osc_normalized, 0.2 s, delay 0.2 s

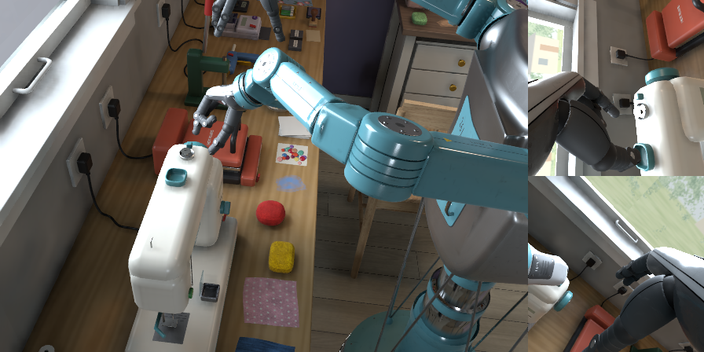R 561 -79 528, 0 0 -100, 100 0 0, 96, tips 15 -12 123, 21 106 124, 4 106 125. L 625 44 363, 39 32 -86, -63 78 0, 32, tips 15 -14 124, 15 -79 125, 6 -43 74. Camera 466 832 1015, 4 -73 -68, -99 -10 6

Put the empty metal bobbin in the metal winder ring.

[0.000, 0.000, 0.000, 0.000, 0.000, 0.000, -1.00, 0.000, 0.000, 0.000, 0.000, 0.000, 0.000, 0.000, 0.000, 0.000, -0.048, 0.040, 0.053, 0.000, 0.000, 0.000, 0.33, 0.000, 0.000, 0.000, 0.000, 0.000, 0.000, 0.000, 0.000, 0.000]
